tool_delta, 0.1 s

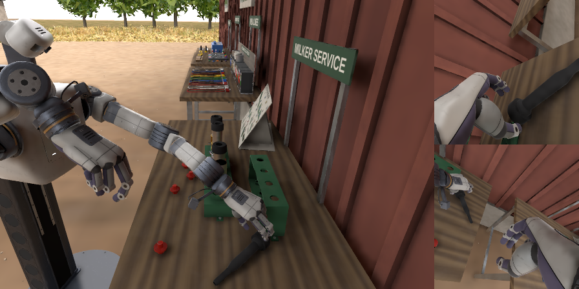R -203 307 431, -1 100 -1, 98 1 -22, 24, tips 15 27 124, 24 66 125, 6 67 125, -10 40 66, -21 39 59. L 123 570 611, 43 90 6, -64 26 72, 66, tips 15 -7 125, 23 -87 125, 6 -87 125, -10 -40 66, -22 -39 59. Base. Camera 641, 1 43 90, 100 -1 0

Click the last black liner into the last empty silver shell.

R500500500t500500500i500501501m500500500r500500500l500500500 L501501512500500500501t500500499i500500500m500501500r500500500l500500500 B500500500
